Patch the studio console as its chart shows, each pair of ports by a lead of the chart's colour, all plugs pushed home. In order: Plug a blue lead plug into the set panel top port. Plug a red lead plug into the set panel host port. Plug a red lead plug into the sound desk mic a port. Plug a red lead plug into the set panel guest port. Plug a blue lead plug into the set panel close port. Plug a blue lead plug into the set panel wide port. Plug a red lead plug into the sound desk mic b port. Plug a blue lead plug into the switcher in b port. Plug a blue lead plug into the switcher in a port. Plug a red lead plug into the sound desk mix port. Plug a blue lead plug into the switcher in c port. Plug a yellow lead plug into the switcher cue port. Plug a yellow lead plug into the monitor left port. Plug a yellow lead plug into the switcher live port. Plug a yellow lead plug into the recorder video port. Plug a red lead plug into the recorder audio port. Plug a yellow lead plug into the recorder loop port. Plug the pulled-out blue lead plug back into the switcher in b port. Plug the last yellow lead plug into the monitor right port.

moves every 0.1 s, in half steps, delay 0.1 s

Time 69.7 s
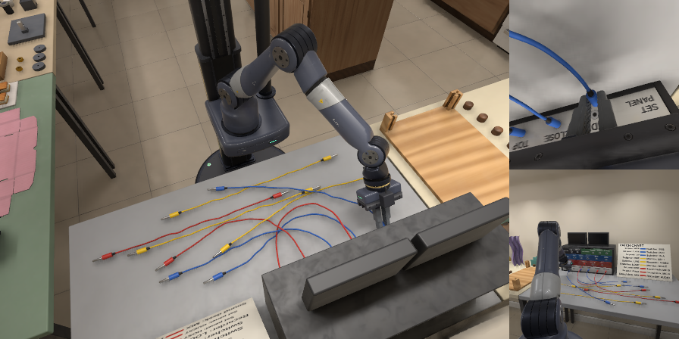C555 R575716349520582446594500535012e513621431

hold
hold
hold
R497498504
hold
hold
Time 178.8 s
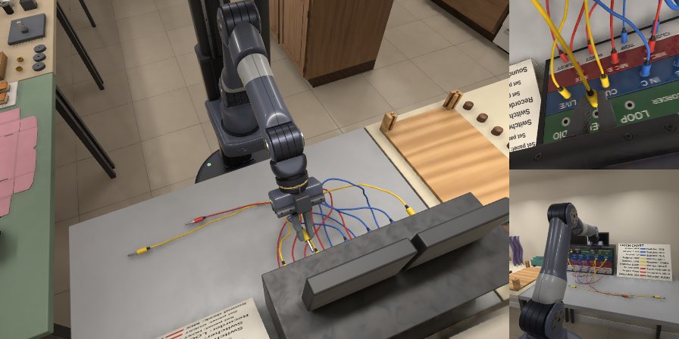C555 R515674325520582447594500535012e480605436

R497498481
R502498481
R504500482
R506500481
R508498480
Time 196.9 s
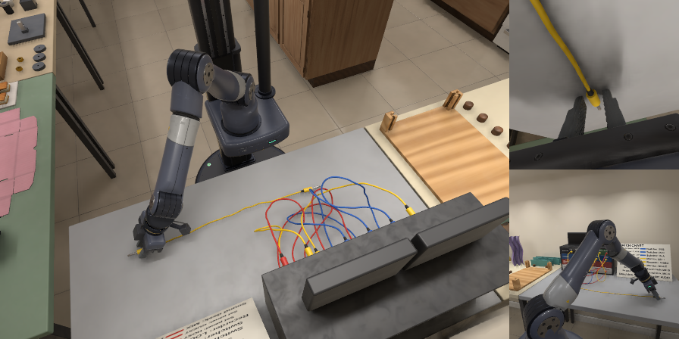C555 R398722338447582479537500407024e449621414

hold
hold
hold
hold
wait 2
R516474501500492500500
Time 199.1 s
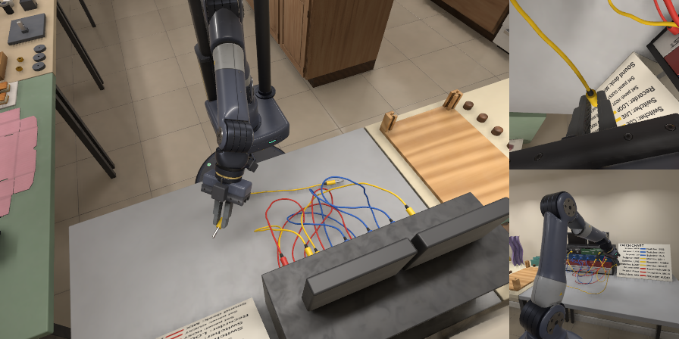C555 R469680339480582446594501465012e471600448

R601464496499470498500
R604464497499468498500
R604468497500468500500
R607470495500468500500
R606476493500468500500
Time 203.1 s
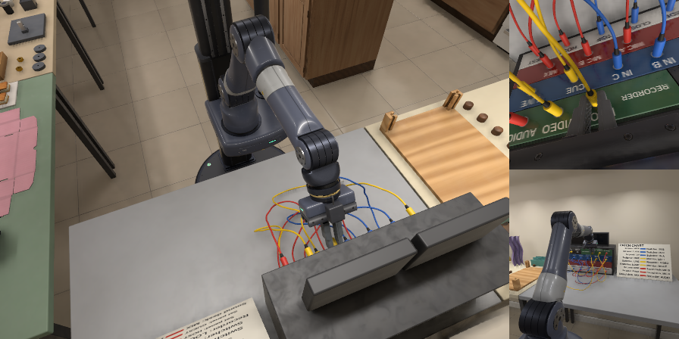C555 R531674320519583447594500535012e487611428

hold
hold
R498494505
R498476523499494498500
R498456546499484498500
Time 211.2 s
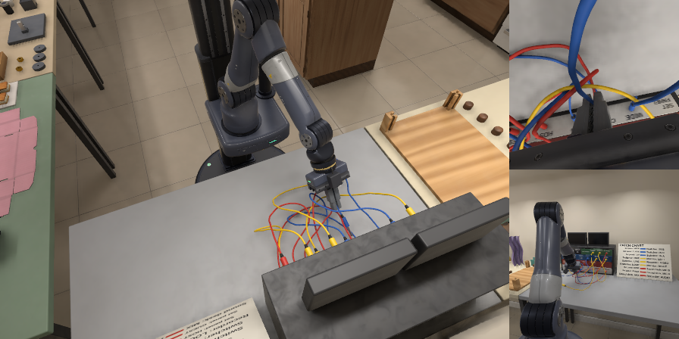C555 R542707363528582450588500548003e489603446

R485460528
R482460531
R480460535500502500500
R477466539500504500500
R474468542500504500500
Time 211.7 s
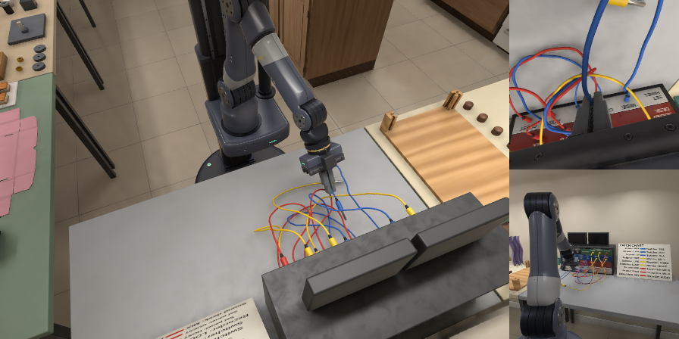C555 R538697371527582449588500547003e482599455

R474472542500504500500
R476474541500504500500
R482482531500504500500
R488486522
R494494510
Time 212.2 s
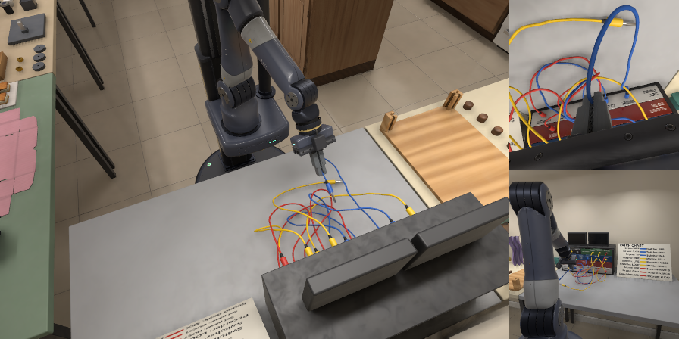C555 R532690381525582448590500544003e473596468

hold
hold
hold
hold
hold
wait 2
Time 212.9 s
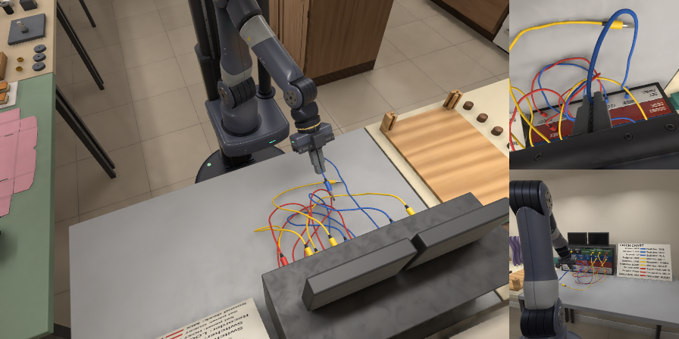C555 R532690382525582448590500544003e473596468

hold
R483504524500516500500
R467508550502530499500
R466510553500534500500
R469514540501536502500
R471514528500538500500
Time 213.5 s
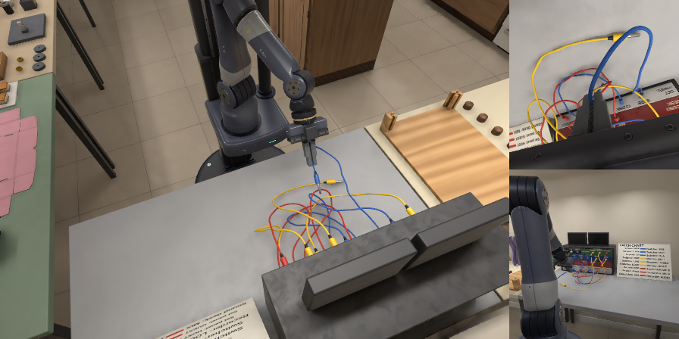C555 R525692391512582444598501521003e469596474

R475514522500538500500
R477516521502538499500
R477516521502538499500
R475516522500538500500
R477516521500538500500
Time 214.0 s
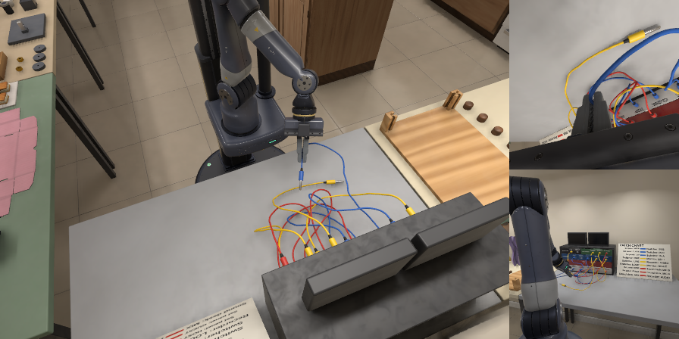C555 R519697397491582443599500485003e471596472

R479518520500538500500
R479522517500538500500
R481526516500538500500
R482526513502538499500
R482526513502536499500
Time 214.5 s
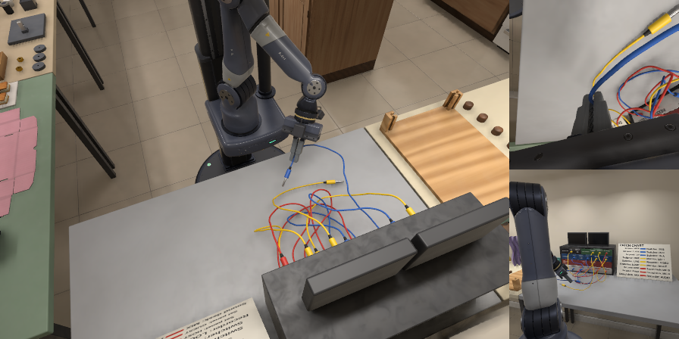C555 R513703402472582450587500451003e479597467

R483528515500538500500
R487528513500536500500
R489530514500532500500
R496534513500526500500
R505538515500518500500
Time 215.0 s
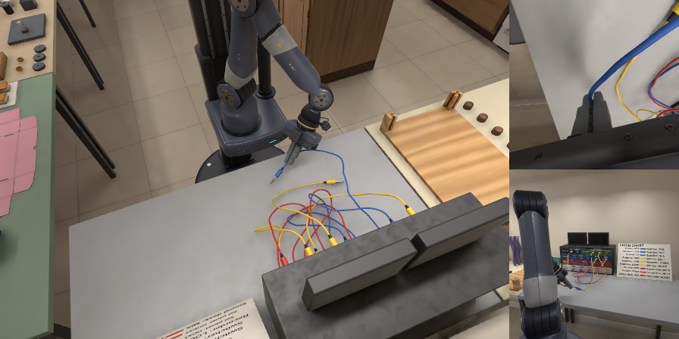C555 R510711406457582461567500426003e489599460

R512538514500512500500
R513536513502508499500
R513528513502504499500
R513520512
R509514509
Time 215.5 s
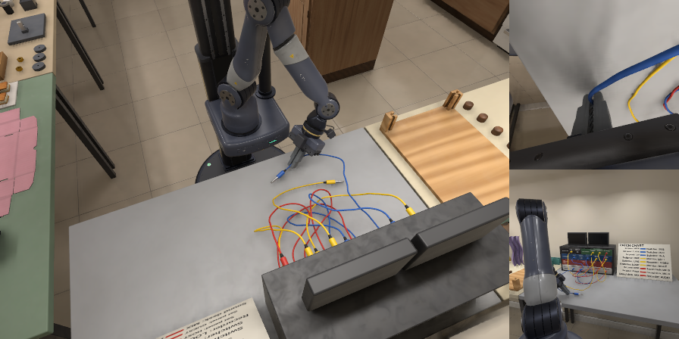C555 R514720410455582465562501422003e498603456

R507508505
R504504503
hold
hold
R497500499499502498523
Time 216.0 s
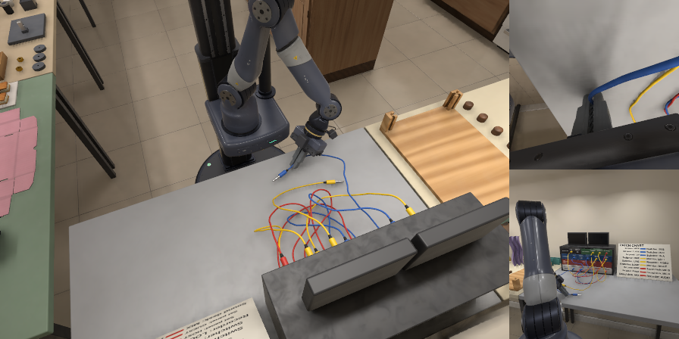C555 R515721410455582465562501422003e500604456

hold
R498498501500500500500
R498498501
hold
hold
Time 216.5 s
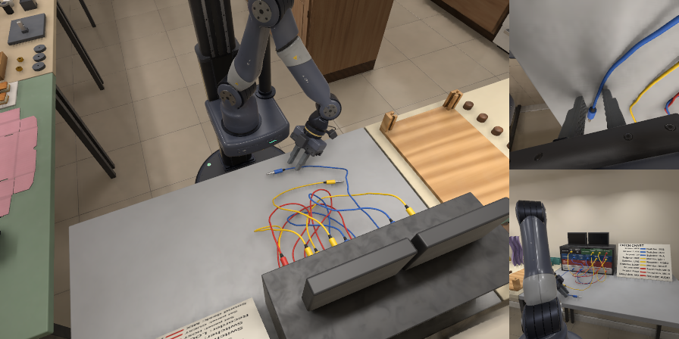C555 R515721410455582465562500421026e500604456

R497496499
R493476495
R487458491
R474458484
R466466477
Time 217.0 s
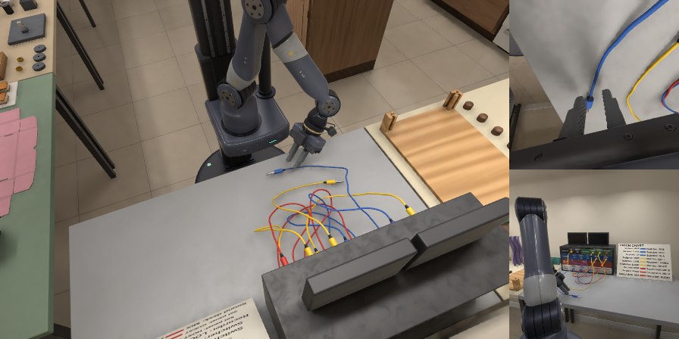C555 R512715408455582465562500421026e493601458

R471480479
R482490487
R490496494
hold
hold
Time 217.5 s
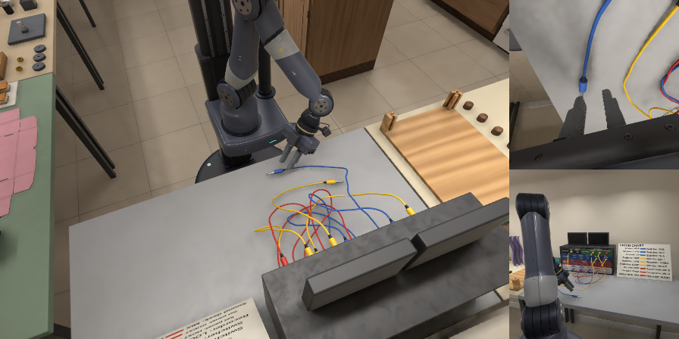C555 R508712405455582465562500421026e489600459

R492508502500514500500
R486516503500528500500
R483518502500534500500
R481516503500534500500
R482518505500532500500
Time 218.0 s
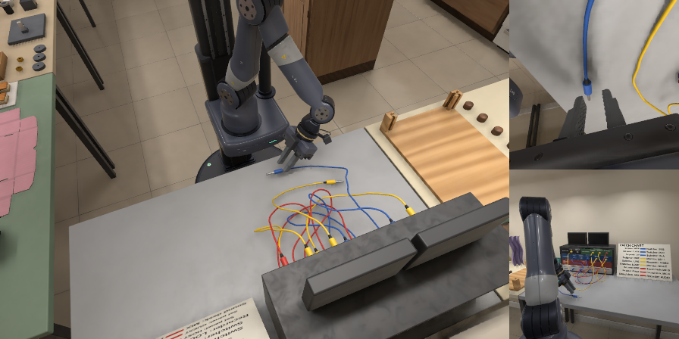C555 R505715405448582476542500409026e493602454

R486520503500528500500
R487522500500518500500
R488522499500508500500
R493516499
R496510500
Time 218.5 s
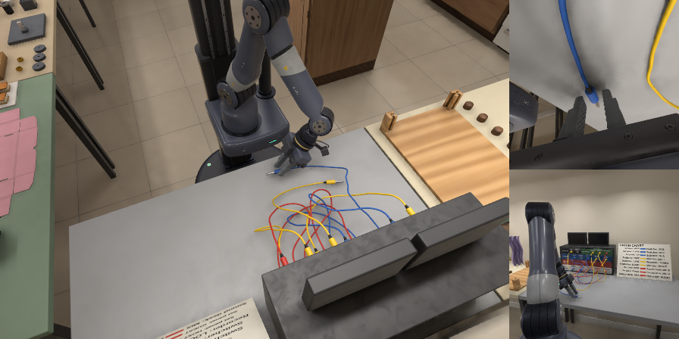C555 R502721405445582484528500404026e497604449

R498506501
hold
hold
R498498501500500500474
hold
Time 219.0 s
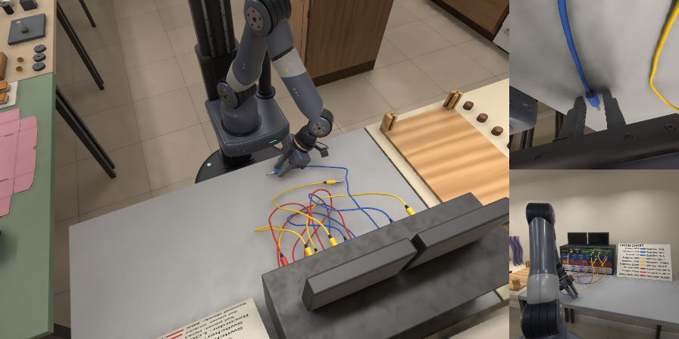C555 R502722405445582484528500404022e497605448

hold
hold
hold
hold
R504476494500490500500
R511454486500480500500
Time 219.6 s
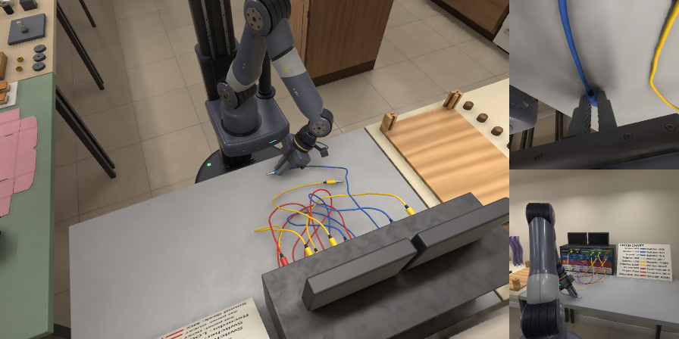C555 R502721405445582484529501404012e496604450

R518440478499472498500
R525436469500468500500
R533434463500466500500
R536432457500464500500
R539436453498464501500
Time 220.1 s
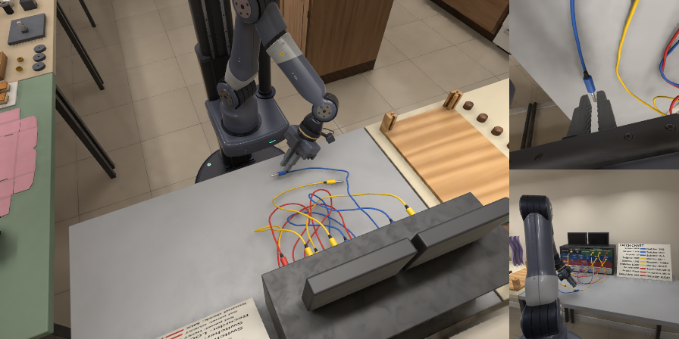C555 R509704397452582469555500417002e488600458

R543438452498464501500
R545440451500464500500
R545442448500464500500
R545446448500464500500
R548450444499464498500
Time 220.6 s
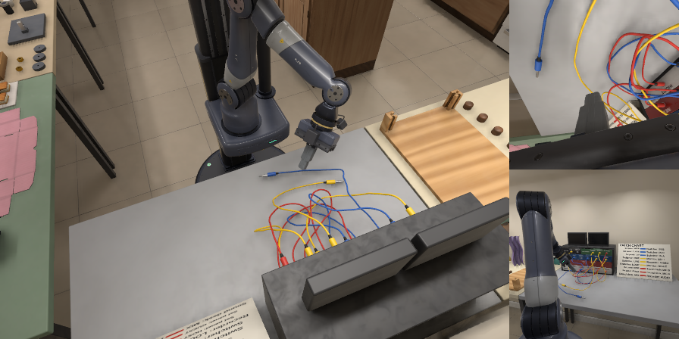C555 R522688384465582455580501440000e486599459

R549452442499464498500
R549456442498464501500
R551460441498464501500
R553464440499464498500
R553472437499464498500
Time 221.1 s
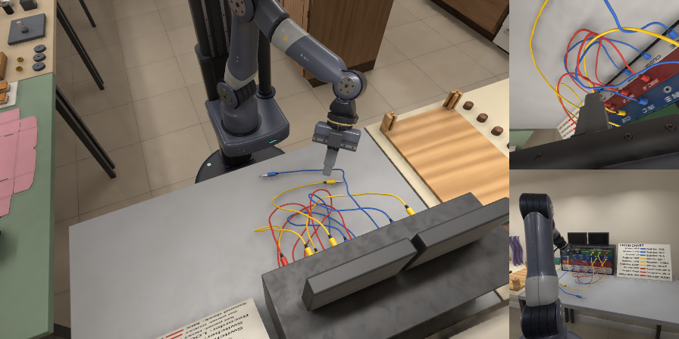C555 R536676368483582445596501471000e488600455

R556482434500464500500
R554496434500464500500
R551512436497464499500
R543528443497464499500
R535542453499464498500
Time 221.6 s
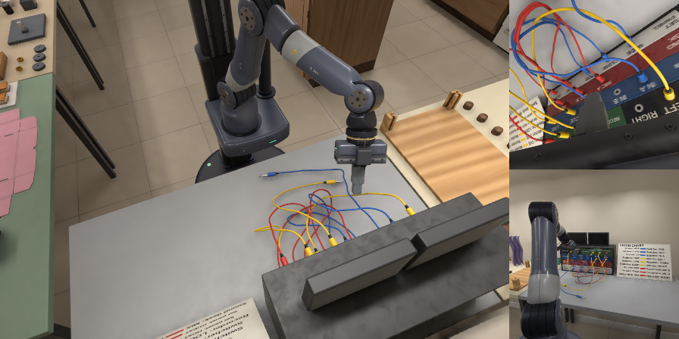C555 R551675350502582443600500504000e495606444

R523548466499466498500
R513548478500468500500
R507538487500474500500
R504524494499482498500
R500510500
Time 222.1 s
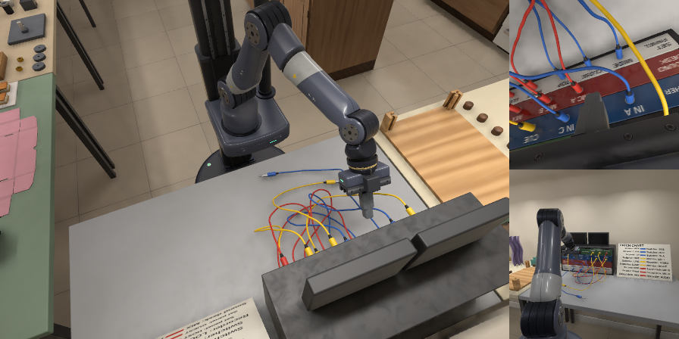C555 R557687343518582446595500532000e497609437

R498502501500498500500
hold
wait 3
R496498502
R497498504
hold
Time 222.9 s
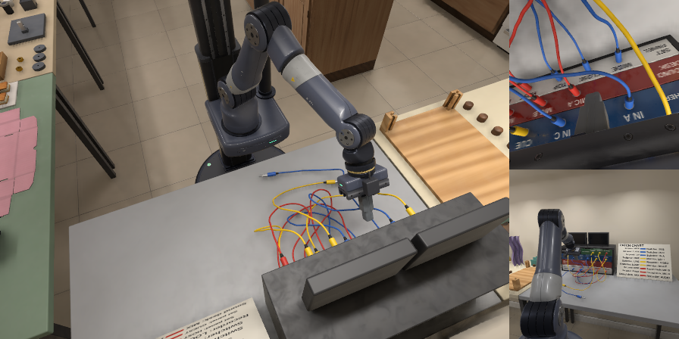C555 R557688343520582446594500534000e497609437

hold
hold
R489470514500504500526
R480442528500510500500
R472436541500520500500
